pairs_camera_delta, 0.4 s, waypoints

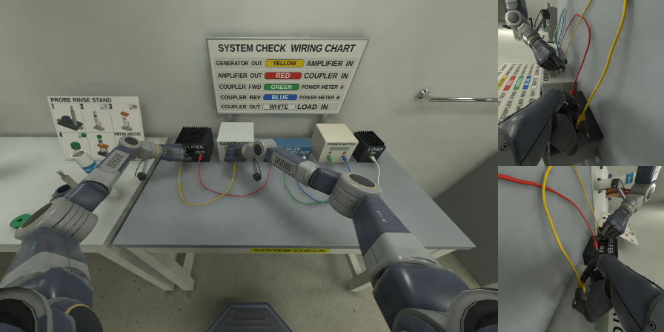R -64 -33 791, -4 5 100, -100 3 -4, 3, tips 18 33 107, 19 58 107, 7 45 63, -10 43 56, -22 42 51. L -310 -37 794, 3 4 100, -100 -4 3, 3, tips 20 -34 106, 19 -58 108, 7 -45 63, -10 -43 56, -22 -42 51. Base. Head 0 44. Camera 567, 0 -72 -70

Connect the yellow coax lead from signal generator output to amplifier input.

R: position x=+2 y=-4 z=+5 rotation rx=+1.7 ry=-0.6 rz=-0.7 grip=-3 thumb thumb_x=+1 thumb_y=+19 thumb_z=-10 index index_x=+4 index_y=-17 index_z=-11 middle middle_x=+0 middle_y=+0 middle_z=-1 ring ring_x=+0 ring_y=+0 ring_z=+0 little little_x=+0 little_y=+0 little_z=+0 | L: position x=+0 y=-4 z=+6 rotation rx=+0.4 ry=-1.4 rz=-1.2 grip=-3 thumb thumb_x=+1 thumb_y=-19 thumb_z=-10 index index_x=+3 index_y=+18 index_z=-11 middle middle_x=+0 middle_y=+0 middle_z=+0 ring ring_x=+0 ring_y=+0 ring_z=+0 little little_x=+1 little_y=+1 little_z=+0 | base forward=+0 left=+0 turn_left=+0.0
